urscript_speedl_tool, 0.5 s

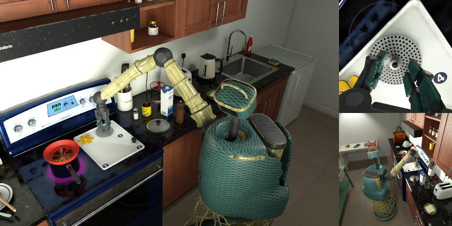R -419 1181 1536, 0 100 0, 96 0 -28, 46. Base. Camera 1224, 1 57 82, 100 -2 0

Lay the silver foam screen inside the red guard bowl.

speedl(in_tool([-0.001, -0.001, 0.032, 0.00, 0.00, 0.00]), a=5)
rq_move(150)
set_base([0.000, 0.000, 0.000])
